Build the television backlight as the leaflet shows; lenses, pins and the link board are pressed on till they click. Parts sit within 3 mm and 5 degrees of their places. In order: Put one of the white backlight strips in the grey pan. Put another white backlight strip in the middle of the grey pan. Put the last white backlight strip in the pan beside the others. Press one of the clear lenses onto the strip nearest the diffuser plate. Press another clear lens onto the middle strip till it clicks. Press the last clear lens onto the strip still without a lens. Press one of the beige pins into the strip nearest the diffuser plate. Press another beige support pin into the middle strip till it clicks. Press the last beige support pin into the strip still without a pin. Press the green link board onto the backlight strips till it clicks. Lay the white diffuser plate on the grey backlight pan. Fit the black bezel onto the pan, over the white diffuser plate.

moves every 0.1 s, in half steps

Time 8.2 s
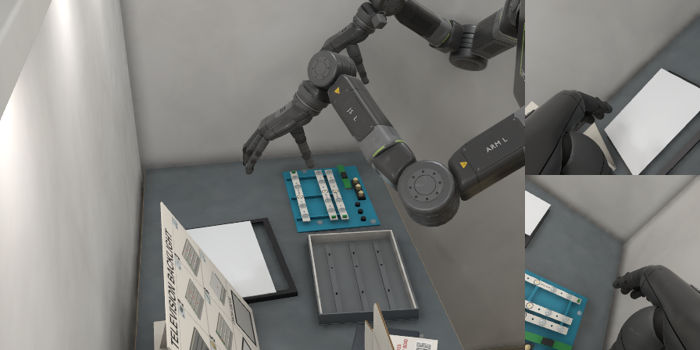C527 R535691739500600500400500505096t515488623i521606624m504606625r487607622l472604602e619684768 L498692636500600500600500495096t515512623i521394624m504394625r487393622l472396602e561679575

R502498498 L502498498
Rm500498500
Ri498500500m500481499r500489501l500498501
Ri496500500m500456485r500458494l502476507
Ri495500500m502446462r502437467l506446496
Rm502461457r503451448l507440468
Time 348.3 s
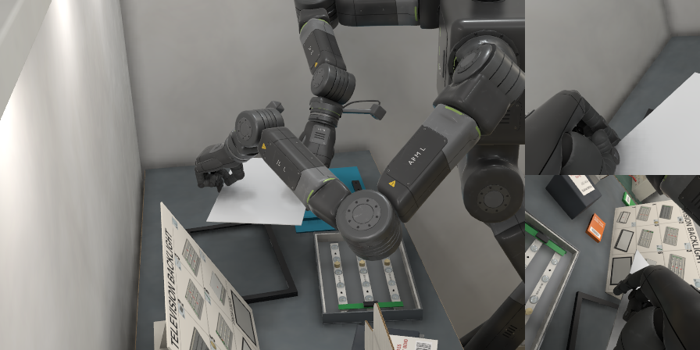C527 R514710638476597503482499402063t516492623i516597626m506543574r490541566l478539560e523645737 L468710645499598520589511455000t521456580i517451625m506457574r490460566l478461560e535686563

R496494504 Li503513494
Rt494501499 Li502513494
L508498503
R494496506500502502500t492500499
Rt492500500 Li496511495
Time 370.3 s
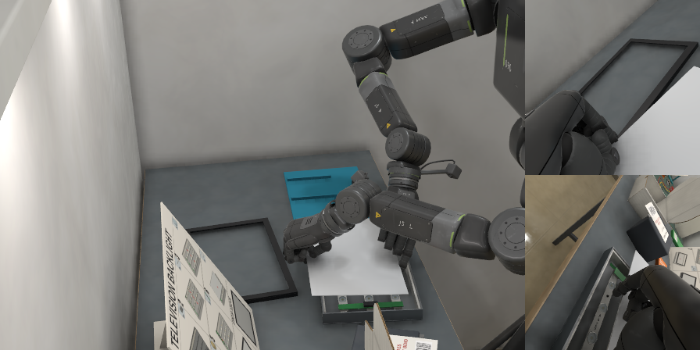C527 R555742626476597498501499400062t516492622i516595627m506543574r490541566l478539560e550668723 L508742624495598520595510472000t521456580i519458622m506457574r490460566l478461560e598696562

Ri498501499
Ri498502499
Rt498500500
hold
hold
Rt498500500
hold
hold
Rt498500500
Ri499500500
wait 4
Rt498499500
hold
Ri498500500
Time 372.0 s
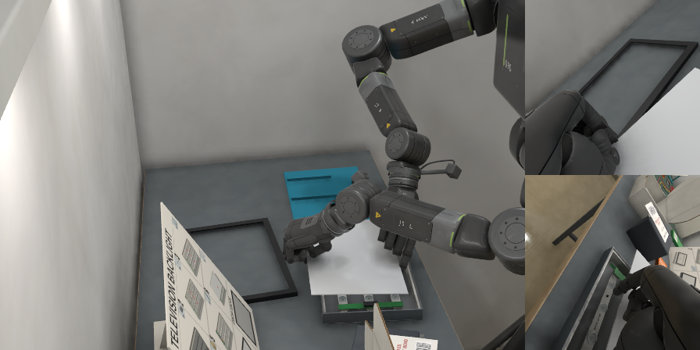C527 R555742626475597498501499400063t517492623i516597626m506543574r490541566l478539560e550668723 L508742624495598520595510472000t521456580i519458622m506457574r490460566l478461560e598696562

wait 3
Ri498500499
Ri498501499
Rt498500499
hold
Ri498500500
Rt498499500
Rt499499500
Ri499499500
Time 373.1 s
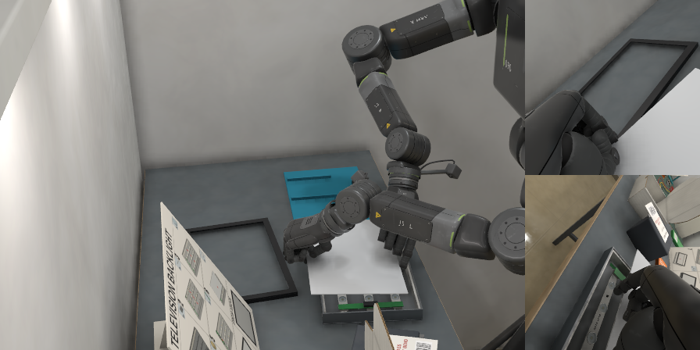C527 R555742626475597498501499400062t518493623i516596626m506543574r490541566l478539560e550668723 L508742624495598520595510472000t521456580i519459622m506457574r490460566l478461560e598696562

hold
Ri498499500
hold
Ri498499500
hold
hold
Rt498499500
hold
hold
Rt498500500
hold
hold
hold
R496498504
hold
hold
hold
Ri498499500
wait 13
Ri498500500
hold
L504500504
R498500504500504500500 L506504506
R498504504 L508510507500502500500
R500510506500504500500 L509518509
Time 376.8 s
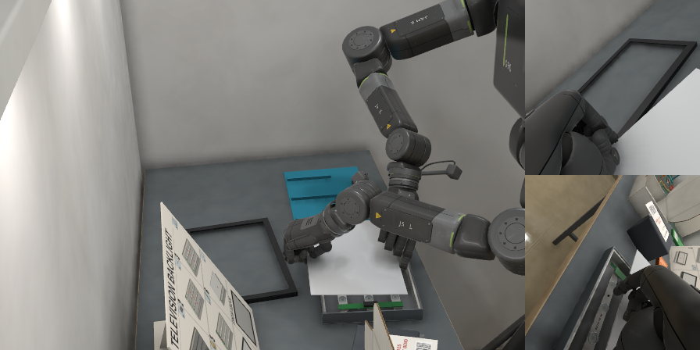C527 R556743626476597499500499400062t518493623i515597626m506543574r490541566l478539560e550669723 L509743625495598520595510471000t521456580i519459622m506457574r490460566l478461560e598697563

R500514506500504502500i498500500 L509522509500502500500
R500516506i498501499 L509526509500502500500
R498516504 L508526505
R496516504 L506526502498502500500
R496514504 L506522502
